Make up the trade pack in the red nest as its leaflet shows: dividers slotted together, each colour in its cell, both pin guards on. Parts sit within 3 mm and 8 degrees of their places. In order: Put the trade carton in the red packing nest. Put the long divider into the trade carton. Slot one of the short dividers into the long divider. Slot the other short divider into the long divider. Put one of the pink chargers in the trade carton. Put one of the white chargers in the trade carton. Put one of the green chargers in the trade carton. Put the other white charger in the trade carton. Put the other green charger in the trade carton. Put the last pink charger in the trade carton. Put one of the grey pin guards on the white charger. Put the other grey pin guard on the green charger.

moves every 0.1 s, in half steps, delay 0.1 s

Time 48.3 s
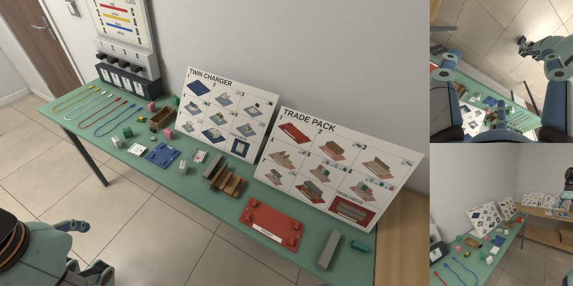C547 R444596266500600499406500535142t500418647i571541647m429541647e365500285

hold
B503498499
B510494496
B520489492
B530483488
B538477484
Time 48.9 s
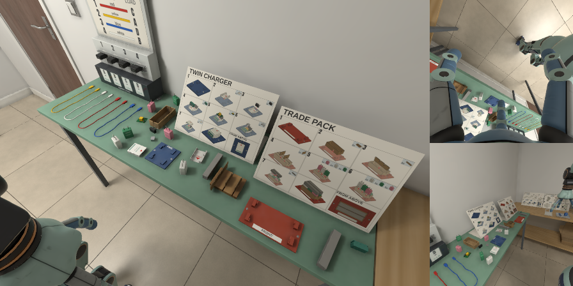C547 R450596269501600500407501537142t500418647i571541647m429541647e372500290

B545473482
B550470480
B554467478
B555467477
B556467477
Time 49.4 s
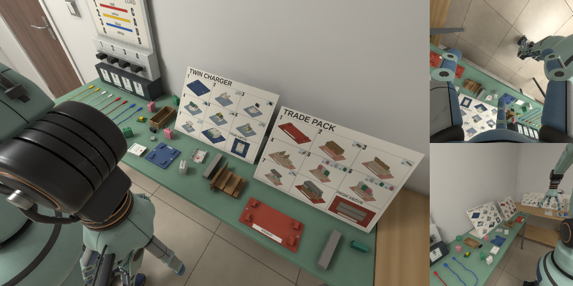C547 R475596281500600500410500544142t500418647i571541647m429541647e398500307

B553468478
B550470480
B544474482
B538477484
B529482488
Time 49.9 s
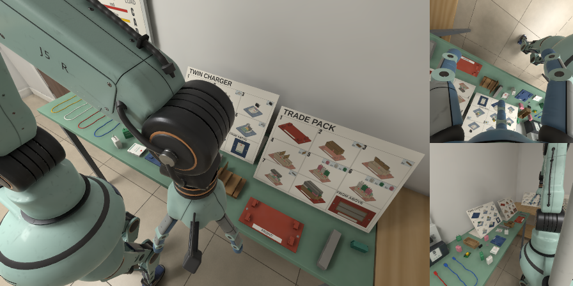C547 R499596289500600499414500551142t500418647i571541647m429541647e424500321

B521488492
B511494496
hold
hold
hold
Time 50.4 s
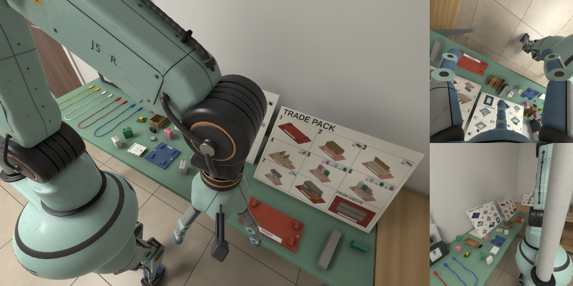C547 R503596291500600499415500552142t500418647i571541647m429541647e430500324

hold
hold
hold
hold
R493504513t500505500i495497500m505497500
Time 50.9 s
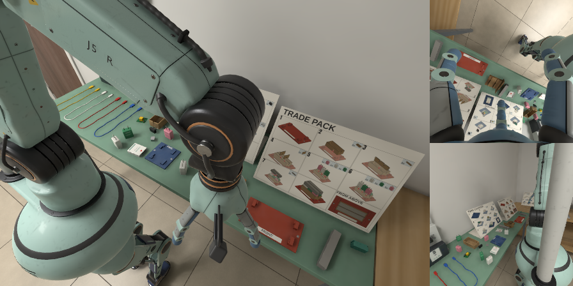C547 R503596291500600499415500552142t500418647i571541647m429541647e430500324

R487508530t500512500i490494500m510494500
R478514553t500511500i490494500m510494500
R470520571t500509499i491495499m509495499
R463528588t500506500i491495500m509495500
R458530601t500505500i496498500m504498500
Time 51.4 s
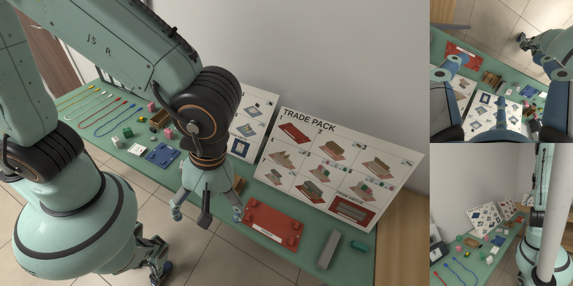C547 R497601307500600499415501552115t500433647i556532647m444532647e422498329

R455532605t500506500i496498500m504498500
R455532607502498500500t500498500i496498500m504498500
R455532607t500507501i483490500m517490500
R455532607t500503500i499499500m501499500
R454532609t500507500i495497500m505497500
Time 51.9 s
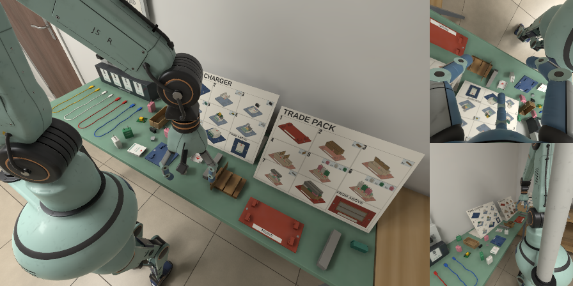C547 R484610336500600499414501551092t500440647i545526647m455526647e413497334

R454532609t500500499i507504499m493504499
R457532607
R457532607i505503500m495503500
R456532609
R454534609502498500500
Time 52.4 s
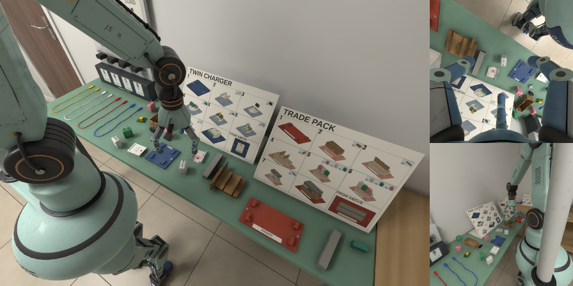C547 R472619366500600498414501551103t500440646i552530647m448530647e414497338

R455534607
R456534609
R456532609
R456532609
R456532609
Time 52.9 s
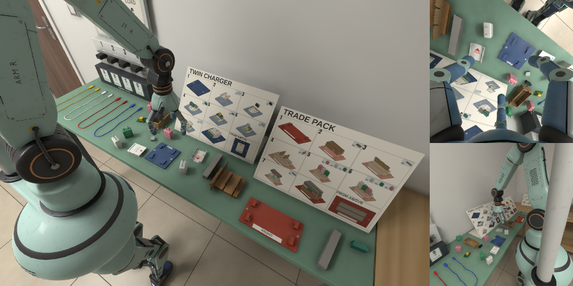C547 R460628396501600498414501550103t500440646i552530647m448530647e421501352

R456532609
R456534609504498501500
R456534611
R458532610
R456534611
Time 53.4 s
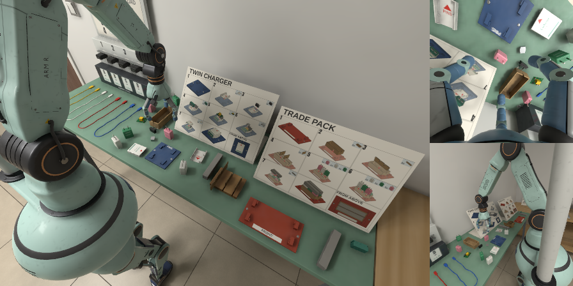C547 R447637425500600499413501550103t500440646i552530647m448530647e423510372

R456536611
R459536606
R467534587
R476532564
R486528536
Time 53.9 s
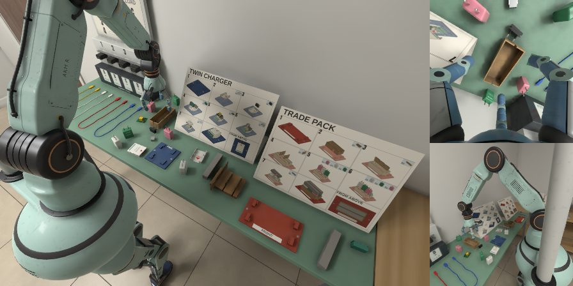C547 R437646450500600499413501550103t500440646i552530647m448530647e421522391

R495524515
R499514504
R502506502
R502504500
hold
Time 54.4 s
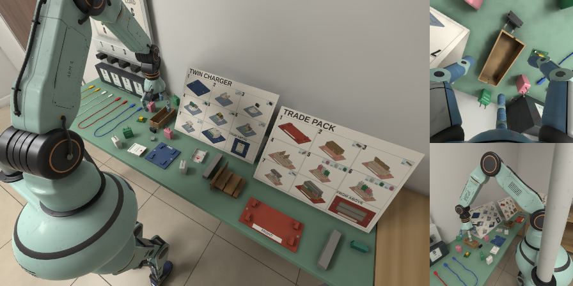C547 R436650452500600500413500550103t500440646i552530647m448530647e421525393

hold
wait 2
R497518505500498500500
R494538511
R494554511500498500500
R497558505
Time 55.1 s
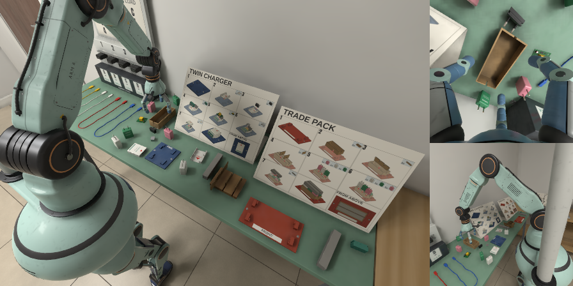C547 R435655454500600500413500549103t500440646i552530647m448530647e422529398

R500548500
R500532500
R500518500
R500510500
hold
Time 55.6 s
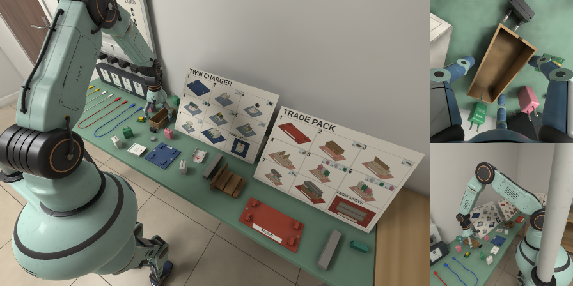C547 R435665454500600500413500549103t500440646i552530647m448530647e423534401

hold
hold
Rt500515500i490494500m510494500
hold
Ri490494500m510495500
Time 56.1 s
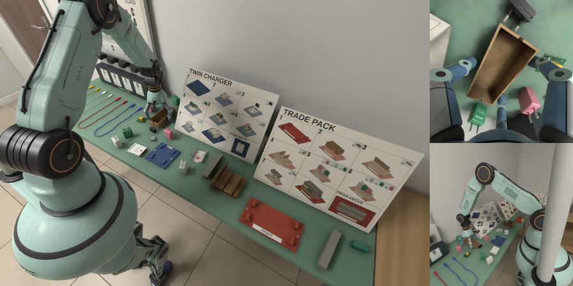C547 R435666454500600500413500549085t500452647i545526647m455526647e423534401

Rt500498500i491495500m510495500
Rt500494500i497498499m502498499
Rt500498500i499498499m501498499
Rt500504500i495497499m505497499
Rt500506499i494496499m506496499
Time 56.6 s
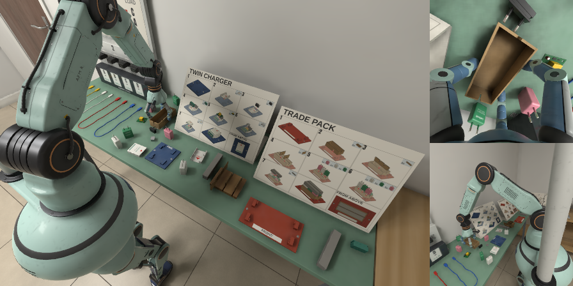C547 R435666454500600500413500549077t500449647i539522646m461523646e423534401

hold
Rt500507500i496496500m504496500
Rt500507500
R500492500t500506500i498497500m502497500
R500478500m502496500
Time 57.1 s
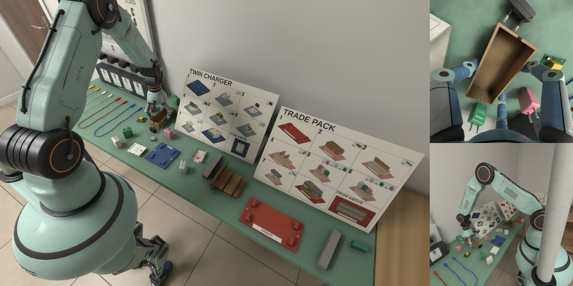C547 R435665454500600500413500549071t500450647i535521646m465522646e423534401

R500456500
R500430500500504500500i499496500
R503408495500510500500
R506392489500518500500
R512386480500524502500m501495499
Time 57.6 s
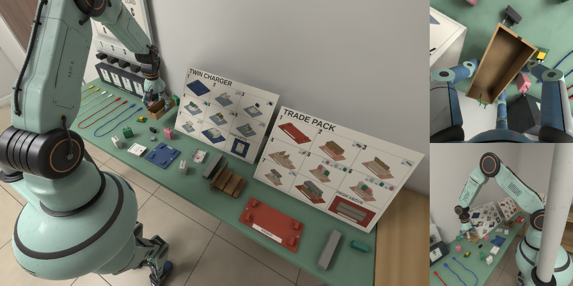C547 R436644453500600501416500555071t500450647i535521647m465521647e421522391

R521386468498526502500
R536402448498524500500
R548426428498524500500
R557452414500526502500
R564478403500526500500
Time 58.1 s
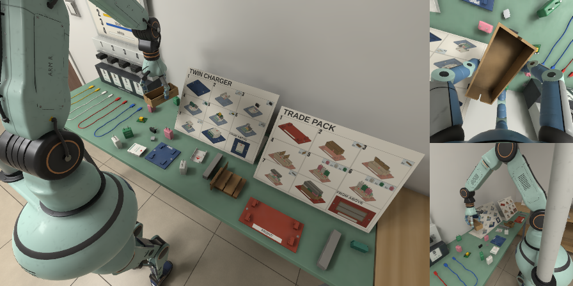C547 R446621437499600501432499573071t500450647i535521647m465521646e421508370

R567494398498524500500
R567500398498524500500
R567502398498526500500
R569502398498524500500
R570500401498524500500
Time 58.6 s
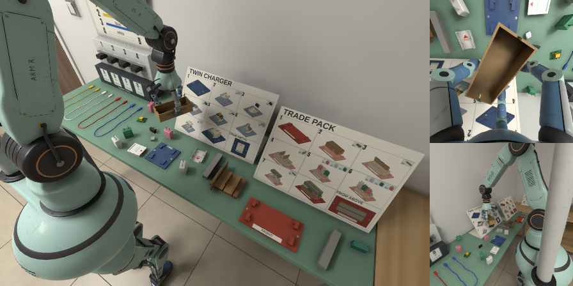C547 R465620409499600501451498587071t500450647i535521647m465521646e423502355

R574500403498526500500
R575502406498526500500
R579502407498524498500
R581502407498524498500i497497499m503498499
R585502410498526500500
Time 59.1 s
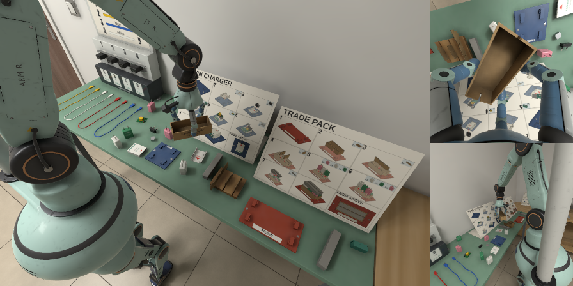C547 R486620383499600502473498596071t500450647i535521646m465521646e428502347

R588502413498526500500
R590502415498524500500
R591502417498524498500
R593502418498526498500m502496500
R595502420498526500500
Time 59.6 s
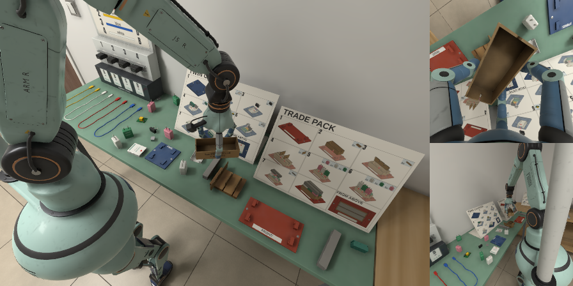C547 R510620359499600502497498600071t500450647i534521646m466522646e442506343

R598502423498526500500
R600502425498524498500
R600502425498524498500
R598508427498526498500
R595520428498526498500
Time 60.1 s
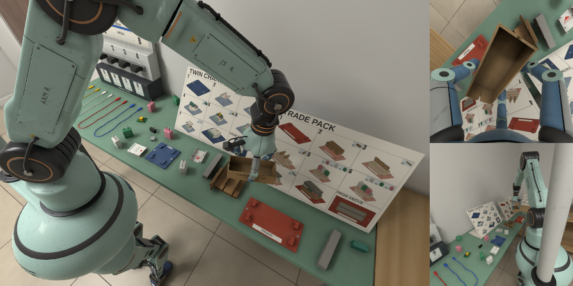C547 R536621338499600502521498598071t500450647i534521646m466521646e460516335

R586544435498526498500
R571576446498524498500
R551600462498524498500
R534612477500524498500
R519606488500522498500
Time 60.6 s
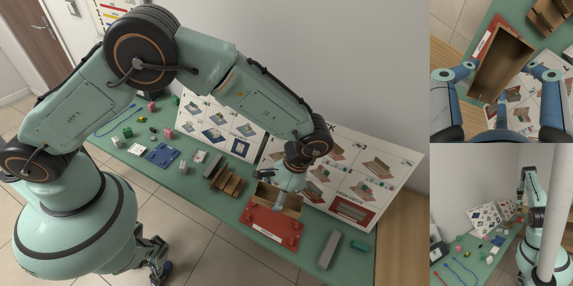C547 R553642325500600502543498590071t500450647i534521646m466521646e479535329

R507588495498518498500
R502564498498512498500
R500540500500506498500i499496500m501495500
R500524500
R500514500
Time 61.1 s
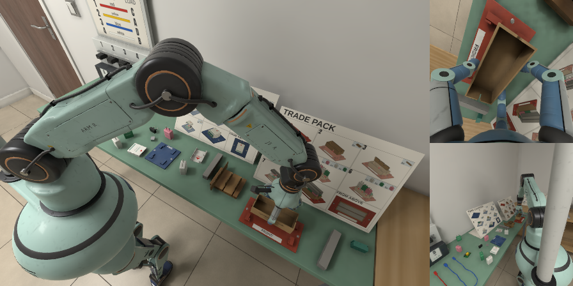C547 R554657324501600502552498586071t500450647i534521646m465521646e484543328

hold
hold
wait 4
R499502494
R499502485500498500500
R499500485502498500500
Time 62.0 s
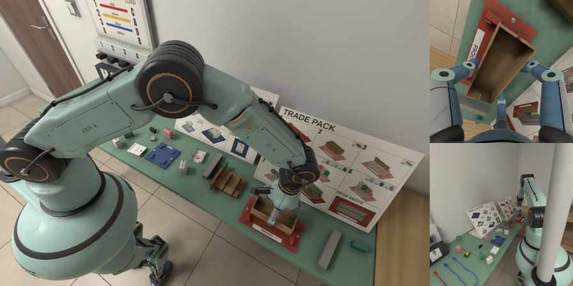C547 R554658323501600502551498586071t500450647i534521646m465521647e484543328

R500500492
R499500496
hold
R500500500500500498500
hold
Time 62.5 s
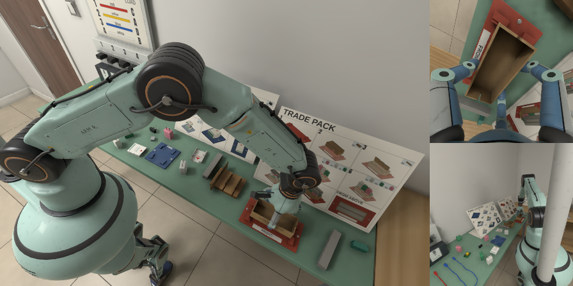C547 R554658322501600503551497586071t500450647i534521646m465521647e484543327

hold
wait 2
R500502498
R502506498
R502512500
R500516500
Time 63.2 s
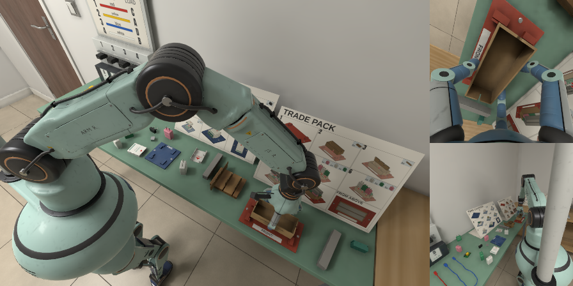C547 R555660321502600503551497586071t500450647i534521646m465521647e485544327

R500518500
R500516500
R500510500
R500506500
R500504500
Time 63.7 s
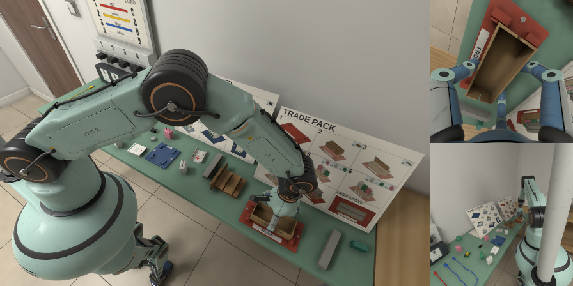C547 R555663321502600503551497586071t500450647i534521646m465521647e486546326

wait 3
Rt500503500i500498500m501498500
Rt500499500i500500501m501500500
Rt500498500i502501500m498501500
Rt500496500i504502500m496502500
Rt500490500i514507499m486507500
Rt500489500i514507500m485507500
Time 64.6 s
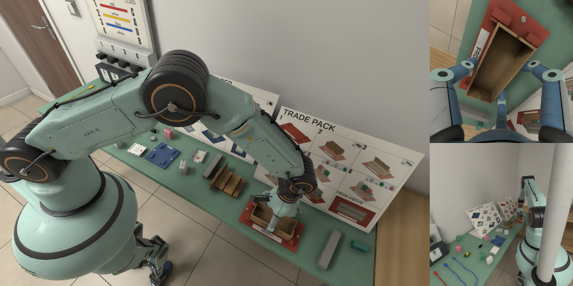C547 R555664321502600503551497586083t500444647i540524647m460524647e486546326

Rt500496500m489505500
Rt500502500
Rm499501500
hold
R500496500
R500488500
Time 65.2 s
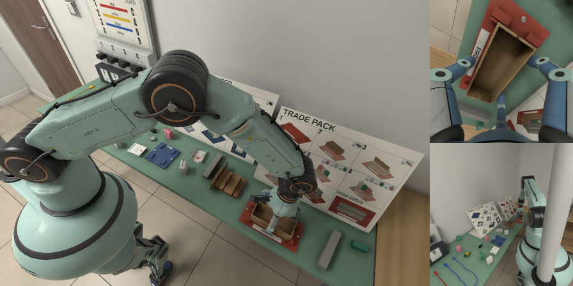C547 R555663321502600503551497586100t500442647i550529647m450529647e486546326

R500474500
R500458500
R500454500
R500464500
R500476500
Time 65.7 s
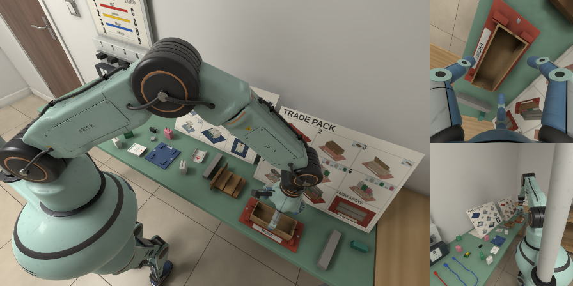C547 R555654321502600503551497586100t500442647i550529647m450529647e483541327

hold
hold
hold
R500486500t500512500i490494500m510494500
R495474503500502500500
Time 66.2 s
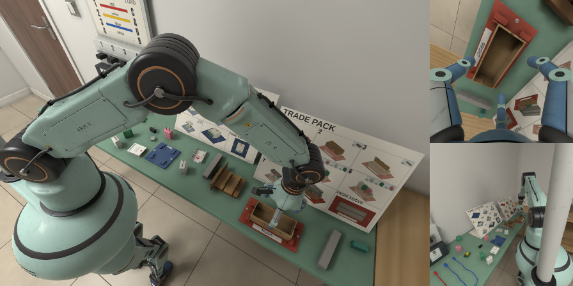C547 R555651321502600503551497586095t500444647i548528647m452528647e482539327

R480478516500514500500i490494500m510494500
R464488533498530502500t500505500i490494500m510494500
R454494543498544502500t500511500i490494500m510494500
R446496550500552500500t500512500i489494500m511494500
R444498551500556500500t500512500i489493500m511494500
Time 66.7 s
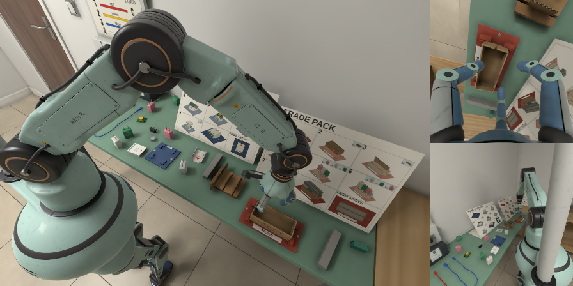C547 R545648331502600501575497566058t500462647i532519647m468518647e475531332

R442500551500558502500t500513500i489493500m511493500
R444500551500558502500t500513500i489493500m511493500
R444500551500558502500t500508499i495497499m506497499
R444500549500556502500t500506499i495498499m505498499
R444500549500556502500t500504499i495497498m505497498
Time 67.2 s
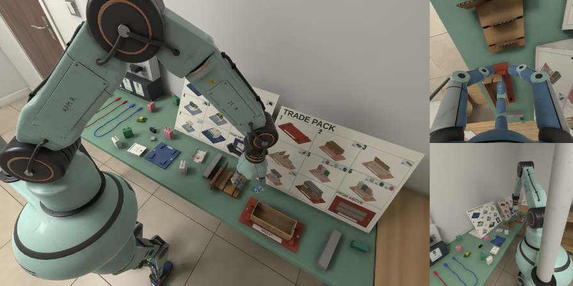C547 R529648345502600500598498517028t500478646i519511646m481511647e467523340

R442500551502558502500t500502500i498499500m502499500
R442502551502558502500t500502500i497498499m504498499
R444502551500558502500t500499501i501501501m499501501
R447506548500556502500t500500501
R457510540502546500500i501501501m498501501
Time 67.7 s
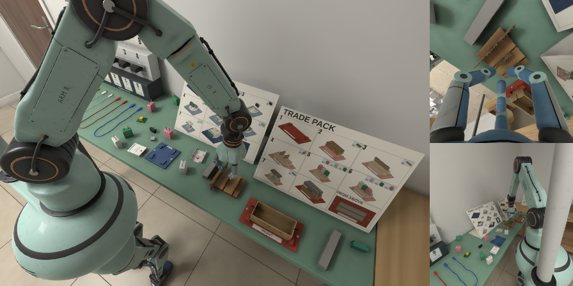C547 R513648359500600499593499464023t500480647i517510646m484510646e460518348

R469514528502534500500m499500500
R483516515502522502500
R492516507500510502500
R500512502t500500499
R500506500
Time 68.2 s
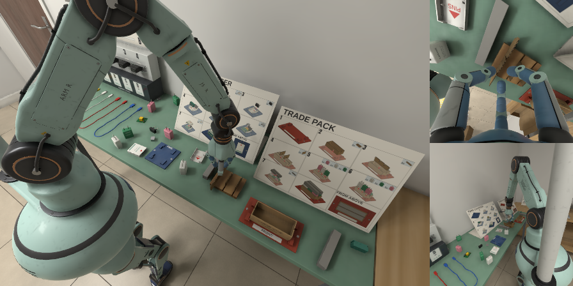C547 R509652363499600499585500447023t500480647i517510647m483510646e460519350

hold
R500502500
hold
hold
hold
R501510496
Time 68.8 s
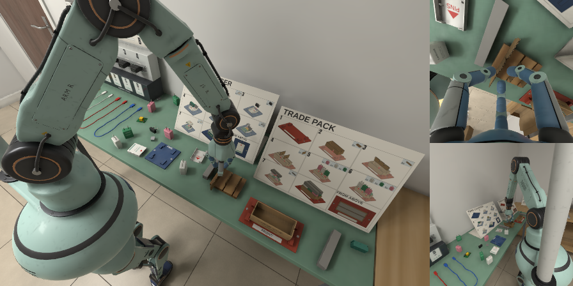C547 R509653363499600499585500447023t500480646i517510647m483510646e460519350

R503522495502498498500
R503534497
R500538498500498500500
R500530500
R500520500
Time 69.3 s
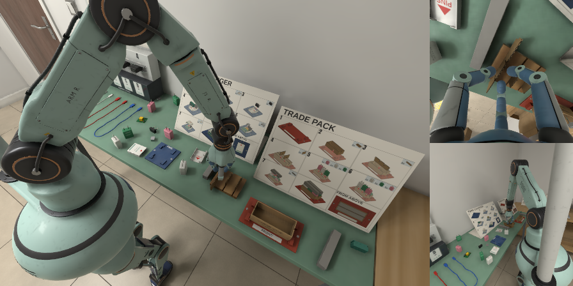C547 R509660362500600500586500449023t500480646i517510647m483510646e465524351

R500512500
R500506500
R500502500
hold
hold
Rt500504500i495497500m504498500
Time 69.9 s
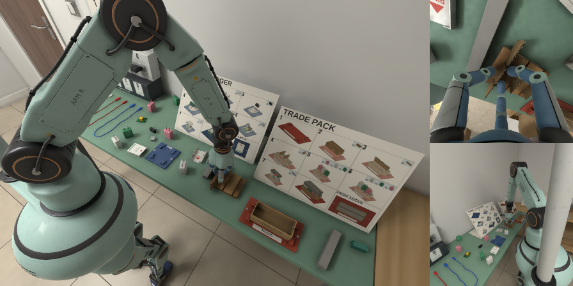C547 R510663362500600500586500449023t500480646i517510647m483510646e466525352

hold
Rt500504500m504498500
Rt500504500i495497499m504497500
Rt500504500i495497500m504497500
Rt500504500m504497500
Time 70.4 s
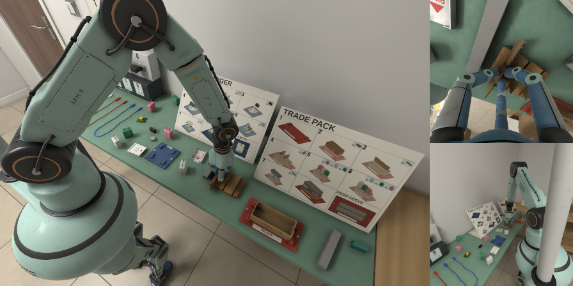C547 R510662362500600500586500449009t500487646i510506647m488506647e466525352

Rt500504500i496497500m505498500
Rt500504501i495497500m505498500
Rt500499500i499499499m505497499
Rt500502499i497498498m503498498
Rt500507496i492495495m507495495
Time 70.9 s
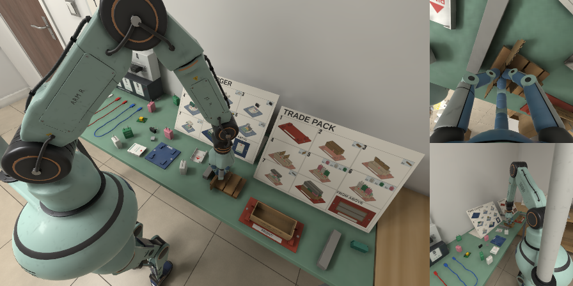C547 R510662362500600500586500449003t500488647i507505647m493504647e466525352

Rt500511495i487492492m511493492
Rt500511494i486491491m513492491
Rt500511494
hold
hold
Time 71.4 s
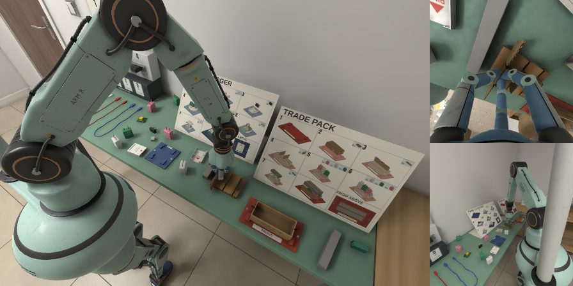C547 R510663362500600500586500449000t500490646i506504646m494504646e466525352

R500486500
R500468500
R503448497500494500500t500510495
R510436492500484500500
R526438475500466500500
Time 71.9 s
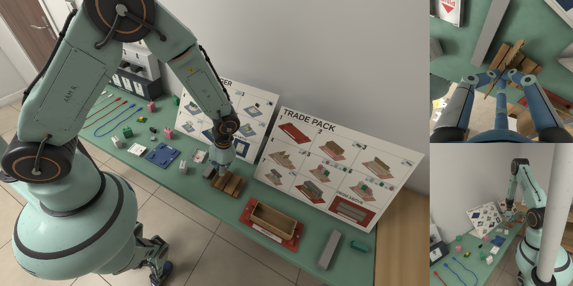C547 R510652361500600500589500454000t500490646i506504646m494504646e460519349

R542450458500450500500
R554466446502442502500
R562480442500440502500
R564492440500438500500
R562498440500440500500
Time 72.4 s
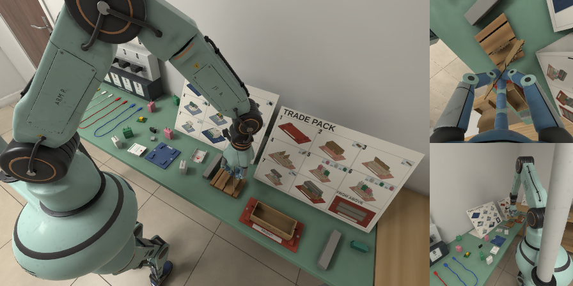C547 R525644347499600501600501506000t500490646i506504646m494504646e464520341

R562500438498440500500
R562500438498440500500
R562502438500440500500
R562504440500440500500
R562508442498440500500
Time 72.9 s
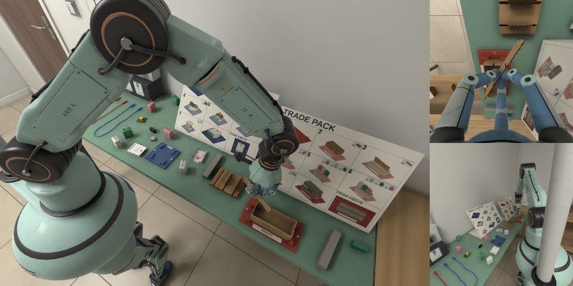C547 R542644330498600500581501559000t500490646i506504646m494504646e473528332

R559512443498442500500
R547520455498450500500
R531524470498464498500
R516524485500480498500
R503522497
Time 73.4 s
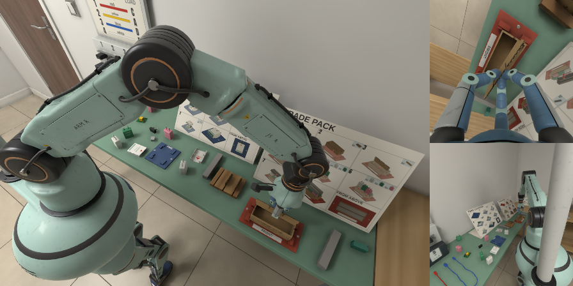C547 R553649319499600499552502586000t500490646i506504646m494504646e481538327

R500516500
R500508500498500500500
hold
R500502502
hold
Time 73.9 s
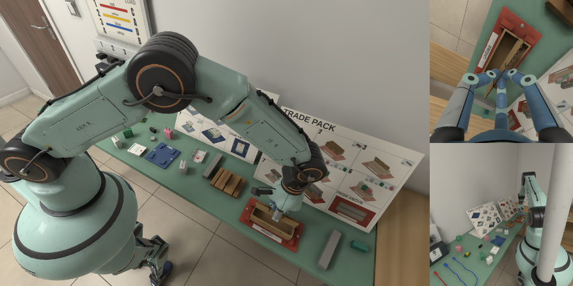C547 R553651319499600498551502586000t500490646i506504646m494504646e482540327

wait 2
R500502500
R500506500
R500512500
R500516500
R500520500
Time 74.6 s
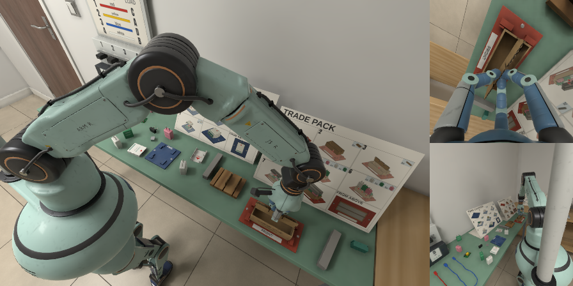C547 R553653319499600498551502586000t500490646i506504646m494504646e483541327

R500524500
R500524500
R500524500
R502518500
R500514500
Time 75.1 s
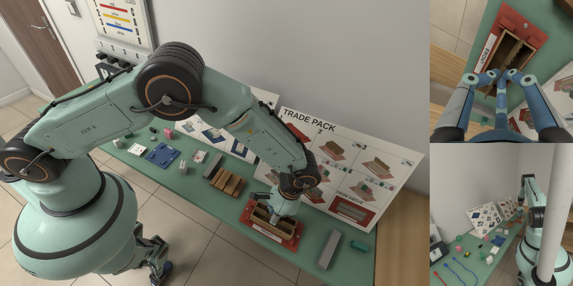C547 R553660319499600498551502586000t500490646i506504646m494504646e485544327

R500510500
R500506500
hold
R500502500
hold
